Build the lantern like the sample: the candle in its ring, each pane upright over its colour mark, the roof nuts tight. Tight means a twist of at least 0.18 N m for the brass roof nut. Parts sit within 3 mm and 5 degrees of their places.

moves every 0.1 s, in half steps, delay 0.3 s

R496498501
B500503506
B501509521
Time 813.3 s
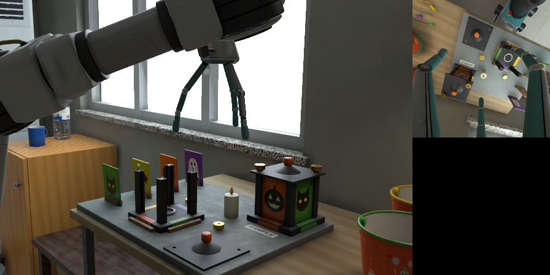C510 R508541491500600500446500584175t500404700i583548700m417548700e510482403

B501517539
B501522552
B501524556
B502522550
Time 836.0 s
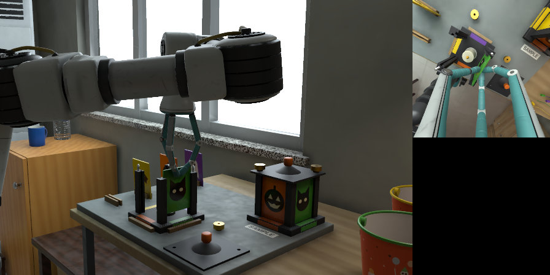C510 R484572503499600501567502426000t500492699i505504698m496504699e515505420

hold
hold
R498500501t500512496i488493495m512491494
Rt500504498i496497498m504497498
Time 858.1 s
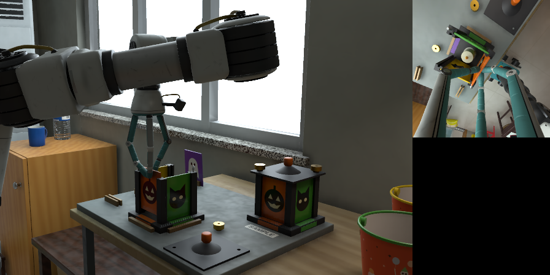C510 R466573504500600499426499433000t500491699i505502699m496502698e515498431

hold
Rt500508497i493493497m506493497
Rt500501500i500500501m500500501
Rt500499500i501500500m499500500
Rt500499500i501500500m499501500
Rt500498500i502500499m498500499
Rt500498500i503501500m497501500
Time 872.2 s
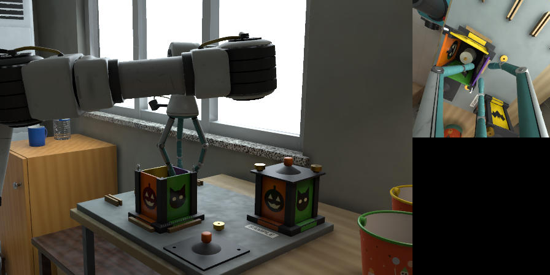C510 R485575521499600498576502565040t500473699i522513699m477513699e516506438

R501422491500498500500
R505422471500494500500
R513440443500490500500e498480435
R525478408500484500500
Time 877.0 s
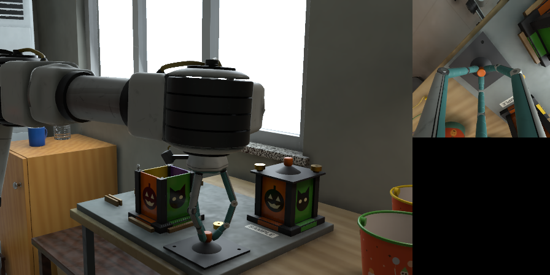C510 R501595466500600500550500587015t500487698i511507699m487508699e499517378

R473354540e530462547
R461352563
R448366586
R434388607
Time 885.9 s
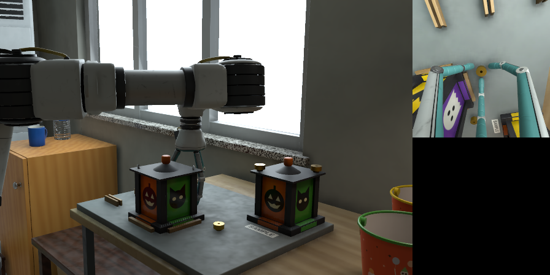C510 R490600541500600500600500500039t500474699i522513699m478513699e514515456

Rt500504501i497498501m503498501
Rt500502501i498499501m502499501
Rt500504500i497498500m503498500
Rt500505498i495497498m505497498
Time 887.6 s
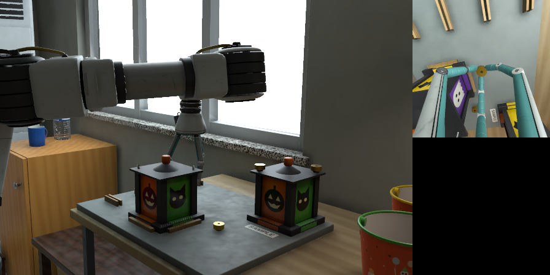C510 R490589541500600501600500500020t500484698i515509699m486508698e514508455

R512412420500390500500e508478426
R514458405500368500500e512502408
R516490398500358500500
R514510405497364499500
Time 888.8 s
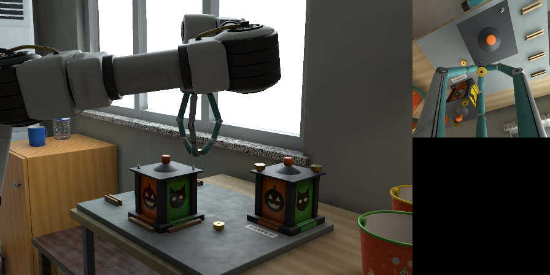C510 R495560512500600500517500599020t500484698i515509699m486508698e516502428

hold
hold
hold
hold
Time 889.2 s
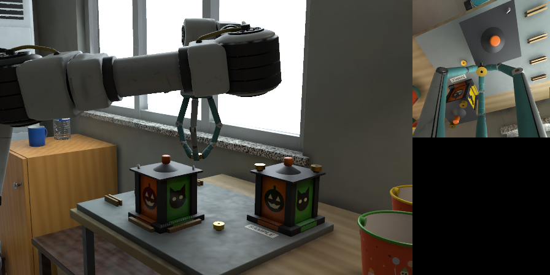C510 R495562512500600500514500599020t500484698i515509699m486509698e516503427

hold
R492502496
R487506494
R486510494
R486510496
R491510497
R493508498t500510497i482491493m516492494
R496508499
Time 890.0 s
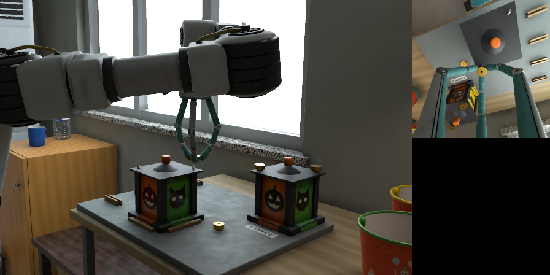C510 R494563511500600500514500599020t500484698i515509699m486509698e516503427

R496508501
R498510501
R498510501502506499500
R497508499502548499500e499500490
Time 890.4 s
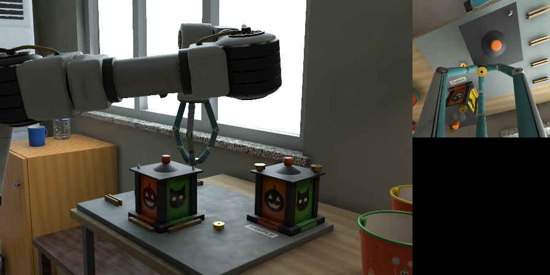C510 R493565511500600500514500599020t500484698i515509699m486508698e516504427

R496504499500594500500e499492490
R496500499500632500500
R496498499500650500500
R496500499500658500500
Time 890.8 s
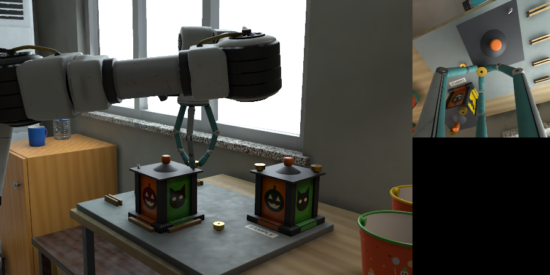C510 R493566511500600500516500599020t500484698i515509699m486508698e516505426

R494498502500660500500e499494496
R494498502500660500500
R496498501500660500500
R496500501500660500500e498490494
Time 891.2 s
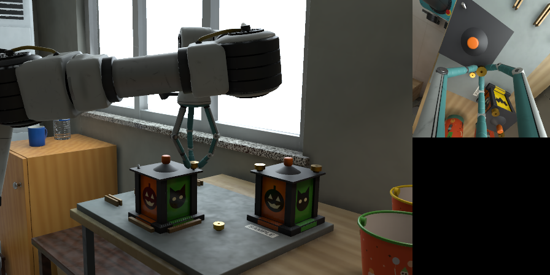C510 R493567511500600500581500559020t500484698i515508699m486509698e516503426

R497498503500660500500
R497498503500660500500
R497498503500662500500e498490494
R497498503500662500500i481491493
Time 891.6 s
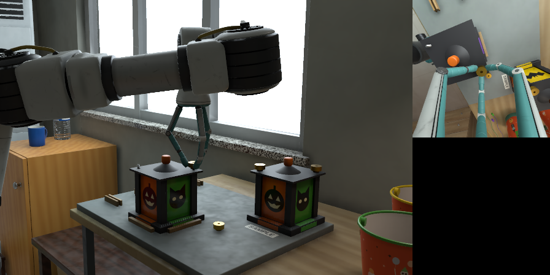C510 R493567511500600500597500476020t500484698i515508699m486509698e515502426

R499498503500662500500
R499500503500660500500e498490494
R499500503500660500500
R499498503500660500500
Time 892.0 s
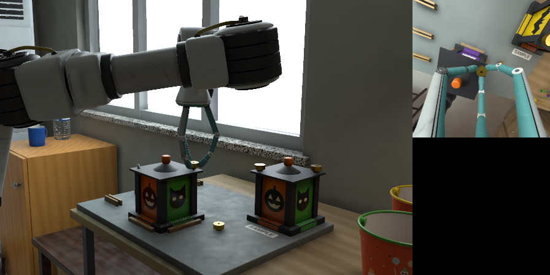C510 R493567511500600500544500410020t500484698i515509699m486509698e515500426

R500500500500660500500
R500498500500662500500
R500498500500662500500
R500498500500662500500
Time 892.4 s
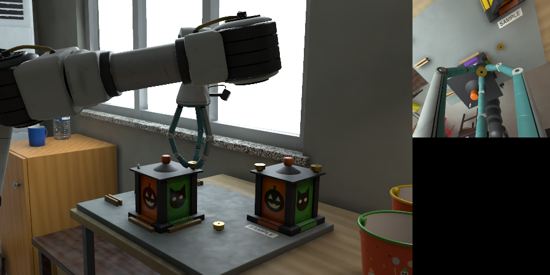C510 R493567511500600500460500408020t500484698i515509699m486509698e515498426

R500500500500660500500e494480494
R499500498500660500500
R497498499500660500500
R497498499500660500500
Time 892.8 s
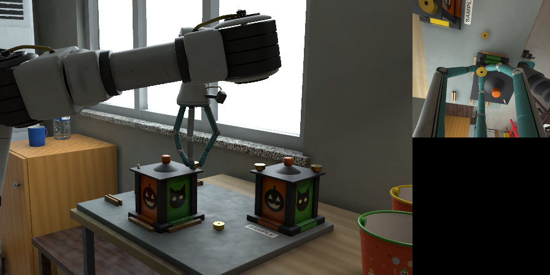C510 R493567512500600500404500472020t500484698i515509699m486509698e515498425

R497500499498652501500e497488497
R497498499498612501500
R497498499500566500500
hold
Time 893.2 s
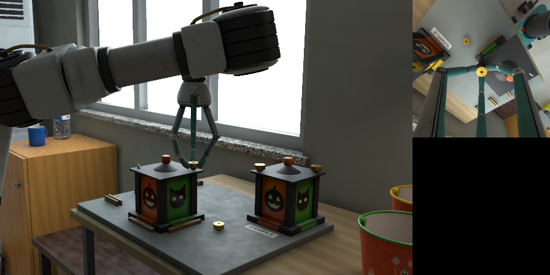C510 R493567511500600500417500555020t500484698i515509699m486509698e514495425

hold
hold
hold
R497498499500490500500t501507499i485494495m512493496
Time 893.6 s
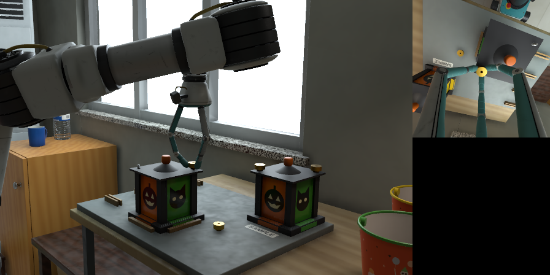C510 R493567511500600500452500588020t500484698i515509699m486509698e514493425

R497500499500474500500t500502500i495498499m504498499
R497500499500434500500t500499500i501500500m500501500
R496500501499394498500i501500500m499501500
R496500501499364498500t500498500i502500500e503512501
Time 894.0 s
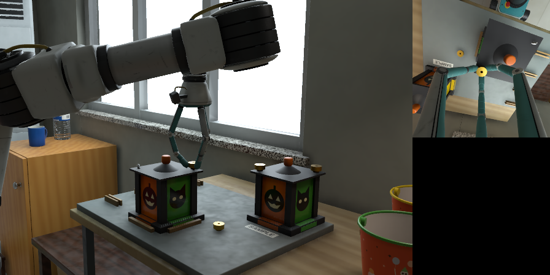C510 R493567511500600500452500588021t500484698i515509699m486509699e514493425

R496498501499350498500t500497500i502500500m499501500
R496496499500344500500
R496496499500342500500m498501500
R496498501500340500500t500499500i501500500e501514497
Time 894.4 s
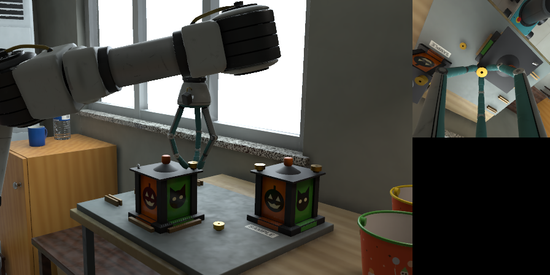C510 R493567511500600500418500557025t500482699i517511699m484510699e514495425

R496498501500340500500t500499500m499501500
R496498501500340500500t500498501i501500500m499501500
R496496501500340500500m499501500
R497496499500342500500m499500500e503514495
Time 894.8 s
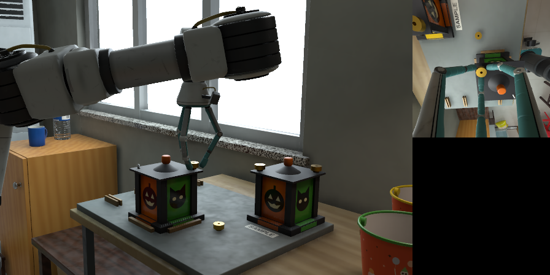C510 R493567511500600500403500476029t500480699i518511699m482511699e515497425

R497496499500342500500t500499500i501500500
R496498499500340500500e501510497
R496498501500340500500
R496498501502340499500m499500500
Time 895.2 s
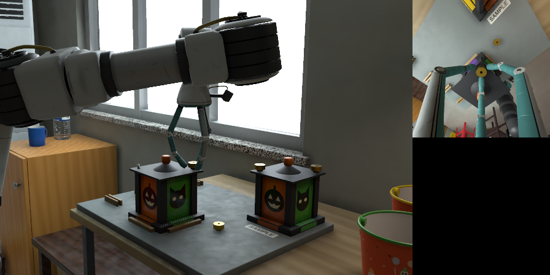C510 R493567511500600500455500410032t500478700i519511699m481512699e515499426

R498498501502340499500e501510496
R497498499500340500500
R497496499500340500500
R496496499500342500500
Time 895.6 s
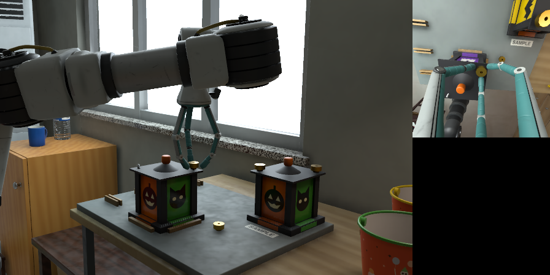C510 R493567511500600500539500408033t500477699i520511699m481511699e515500426

R498498501500342500500e502512493
R498498501500340500500
R498498501500340500500
R496498501500340500500e501510497
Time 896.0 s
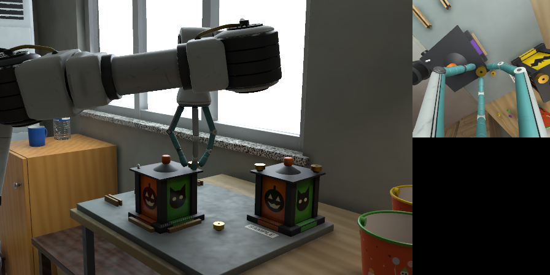C510 R493567511500600500596500470033t500477699i520511699m480511699e515502426

R496498499500340500500
R496498499500340500500
R496498499500348500500e501508496
R498498501500390500500
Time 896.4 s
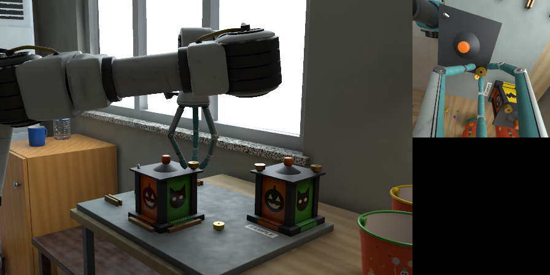C510 R493567511500600500585500553033t500477699i520511699m480511699e516503426

R498496501500436500500
hold
hold
hold
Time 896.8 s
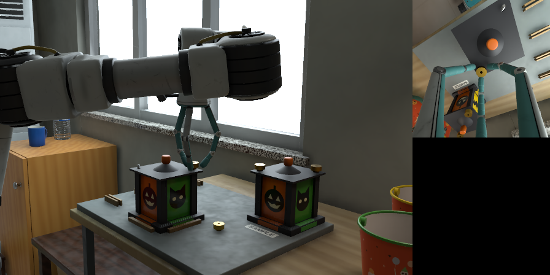C510 R493567511500600500520500598033t500477699i520511699m480511699e516504426

hold
R496498501499506498500t500503500i498499500m502499500
R496498501499518498500t500505500i496498500m504498500
R498498501500560500500t500505500i496498500
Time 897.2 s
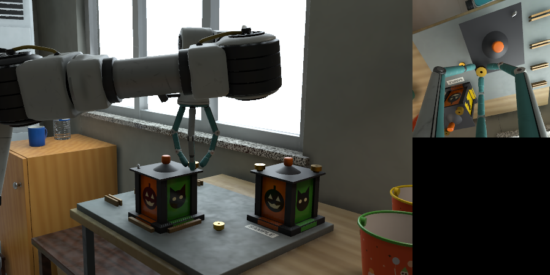C510 R493567511499600500508500600033t500477699i520511699m480511699e516504426

R497498499500604500500t500504500i496498500m504498500
R497498499500638500500t500503499i496498499m504498499e499498492
R496498501500654500500t500508497i490495496m509495497
R496498501499660498500t500511496i484493494m513492495e499492492
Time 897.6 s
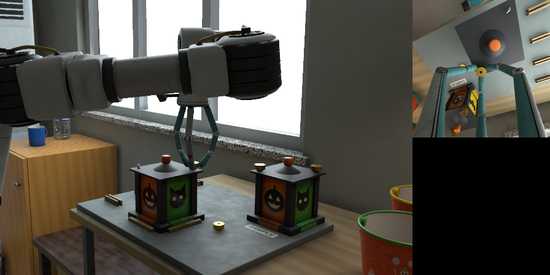C510 R493567511500600500525500597025t500481700i516509699m483509699e516504427

R498498501500662500500i484495495
R498496501500662500500t500511497i484495495m513491495e498488492
R498496501500662500500t500511496i483495494m514490494
R497496499499662498500m515490494
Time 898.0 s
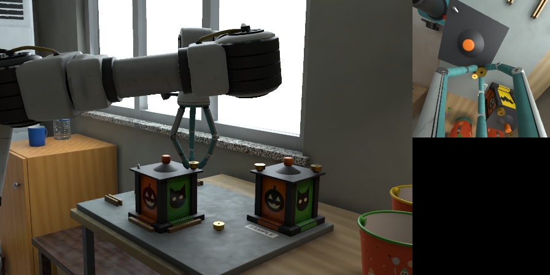C510 R493567511500600500588500548021t500484699i515507699m486509699e516504426

R497496499499662498500
R497496499499664498500e498490494
R497496499500664500500
R496496499500664500500
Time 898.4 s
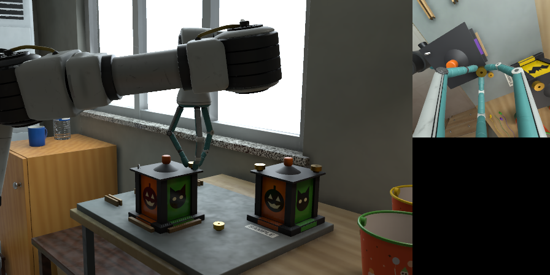C510 R493567511500600500593500463020t500484698i515507699m485509699e515502426

R496496499502662499500e498490492
R496496499499662498500t500506499i488498497m510492496
R496496499499662498500
R496496501500664500500i487499496e499488496
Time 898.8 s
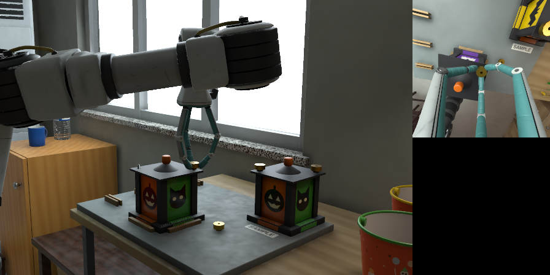C510 R493567511500600500541500409020t500484698i515507699m485509699e515500426

R496496501500664500500t500507498m510493496
R496496501500664500500
R496496501500662500500e498490492
R496498501500662500500
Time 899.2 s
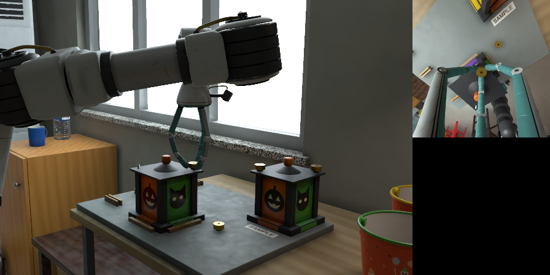C510 R493567511500600500446500416021t500484699i515508699m485509699e515499426

R496496499500662500500
R496496501500664500500e496486495
R496496501500664500500
R496496501500664500500
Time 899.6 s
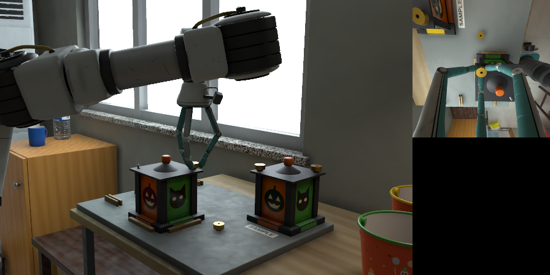C510 R493567511500600500403500478021t500484699i514508699m485509699e514497425

R496498501500656500500i487497496m512493496
R496496501500614500500t500508497i486497495m513492495
R498496501500566500500t500506498i488498496m511493496
Rt500508498i486497496m513492495
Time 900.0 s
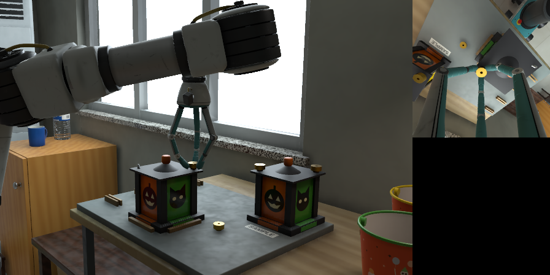C510 R493567511500600500428500570021t500484699i514509699m485509699e514494425

Rt500509497i484496495m515491494
Rt500511497i482495494m517491494
hold
Rt500508498i487496496m512493496
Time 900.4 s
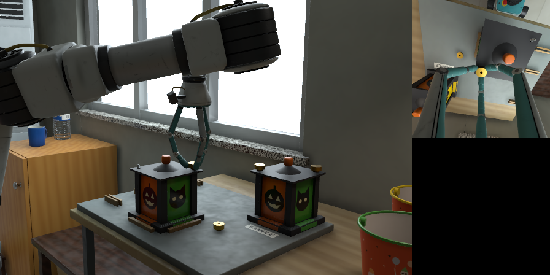C510 R493567511500600500460500592021t500484699i515508699m485509699e514494425

R496496501500490500500t500502499i495499499m504497499e499498496
R496496501500474500500t500499500i501500500m499500500e499498496
R496496501499434498500t500498500i501501500
R498498501499392498500t500498500i502501500m499501500
R498498501500362500500t500498500i502501500m498502500
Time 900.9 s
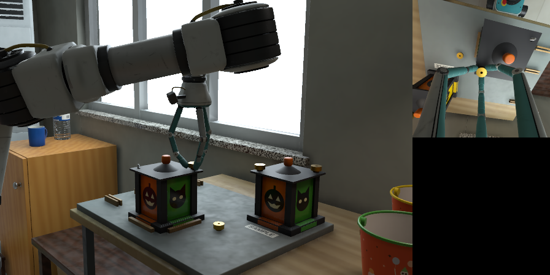C510 R493567511500600500460500592021t500484699i515509699m485509699e514494425

R497500499500346500500e503516495
R497498499500342500500
R496498499500338500500t500498500i502501500
R496498499500338500500m499500500e501512497
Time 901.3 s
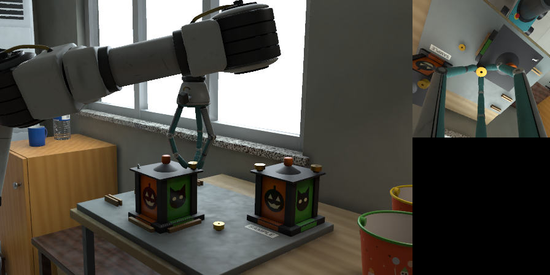C510 R493567511500600500423500563026t500481699i517510699m483510699e514494425

R498498501500338500500t500498500
R498498501500338500500m499501500
R498498501500338500500
R498498501500338500500e503514495
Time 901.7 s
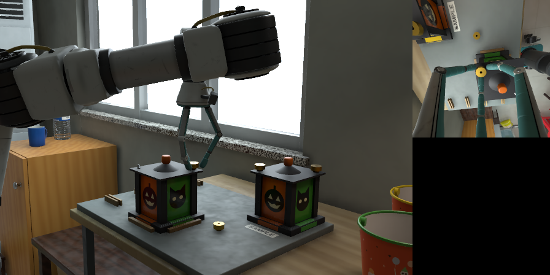C510 R493567511500600500402500482031t500479699i519511699m481511699e514497425

R497496499502338499500
R496496499502338499500
R496498499502338499500
R496498501500338500500e502512499
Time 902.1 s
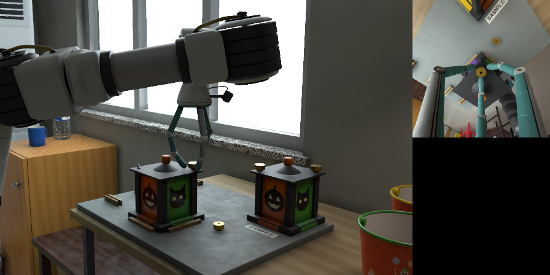C510 R493567511500600500451499413032t500478699i519511699m480512699e515499426

R496498501500338500500
R497498499500338500500
R497498499500338500500e501512497
R498498501500338500500
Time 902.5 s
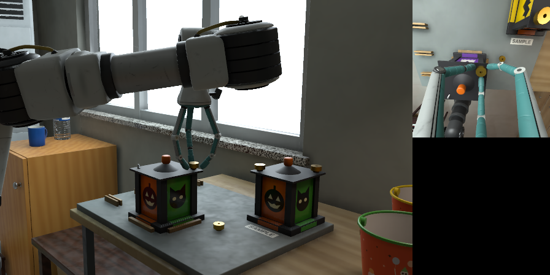C510 R493567511500600500536500407032t500478699i519511699m480512699e515501426

R496498501500338500500
R496498501500338500500e501510497
R497496499500338500500
R497496499500338500500
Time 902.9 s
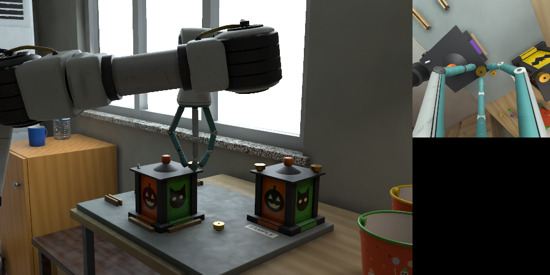C510 R493567511500600500595500468032t500478699i519511699m480512699e515502426

R496496499500338500500e501512497
R496498501500338500500
R496498501500346500500e501506496
R498498501500388500500
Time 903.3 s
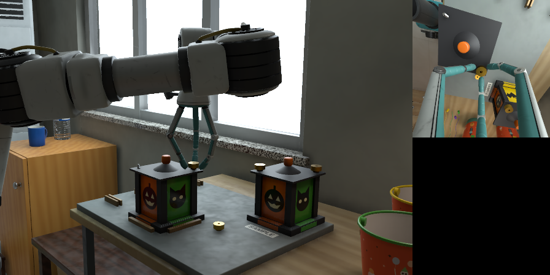C510 R493567511500600500585500553032t500478699i519511699m480512699e516503426

R498498501500434500500
hold
hold
hold
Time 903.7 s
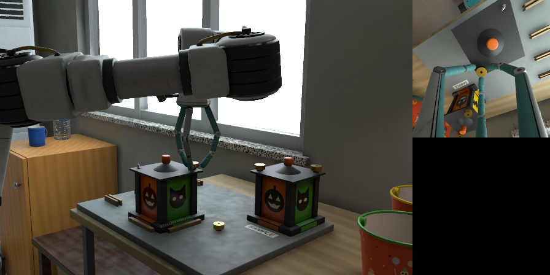C510 R493567511500600500520500598032t500478699i519511699m480512699e516504427

hold
R496496499500506500500t500501500i498499500m502499500
R496496499500520500500t500504500i496498500m504498500
R496496499500560500500
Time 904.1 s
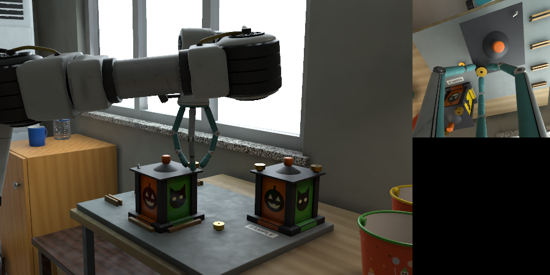C510 R493567511500600500507500600032t500478699i519511699m480512699e516505427

R498498501500604500500t500504500i496498500m504497500
R498498501499638498500t500501500i497498499m503498499e499494492
R498498501499654498500t500505498i491495497m508495497
R498498501499660498500t500509497i486494495m512492495
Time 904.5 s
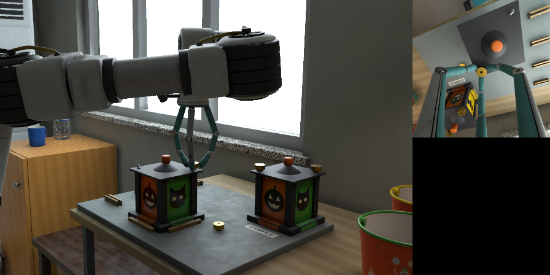C510 R493567511500600500518500598026t500481699i516509699m483510699e516505426

R497498499500662500500e499494490
R497498499502662499500t500507498i488496496m510494497
R497498499502662499500
R497498499500662500500m509494497e498488492
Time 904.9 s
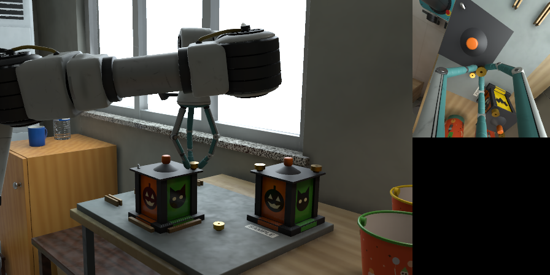C510 R493567511500600500575500566022t500483699i516507699m486509699e516503427

R497498499500664500500
R497496499500664500500
R497498499500664500500
R497498499500664500500e498492494
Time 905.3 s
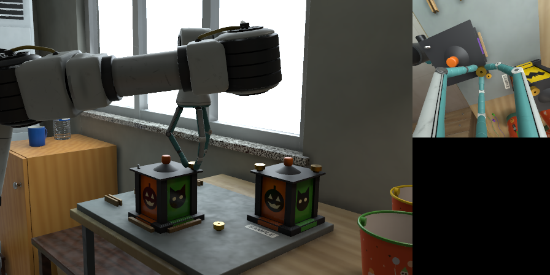C510 R493567511500600500597500474021t500483698i516506699m486509699e515502426

R497498499500664500500i487497496
R496498499499662498500
R496496501500662500500e499488496
R496496501500662500500
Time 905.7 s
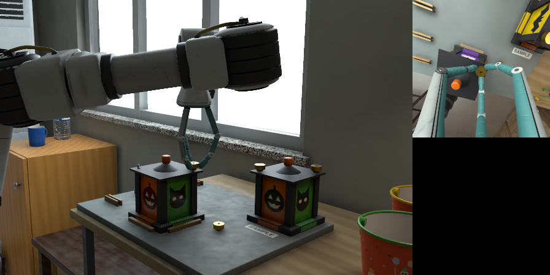C510 R493567511500600500541500409021t500483698i516506699m486509699e515501425

R498498501500664500500
R497498499500664500500e496490495
R496498499500664500500
R496498499500664500500m510493496
